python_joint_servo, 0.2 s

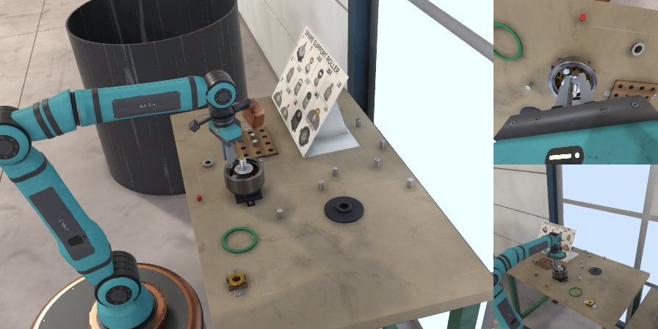R joints -5 -18 114 0 85 -15, 467 36 137, 0 0 -100, -34 94 1, 14. Base. Camera 344 -1288 1063, 11 80 -59, 98 -20 -10
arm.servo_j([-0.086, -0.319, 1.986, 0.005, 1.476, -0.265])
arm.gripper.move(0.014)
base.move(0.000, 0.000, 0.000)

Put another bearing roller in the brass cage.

arm.servo_j([-0.082, -0.315, 1.992, 0.002, 1.463, -0.270])
arm.gripper.move(0.000)
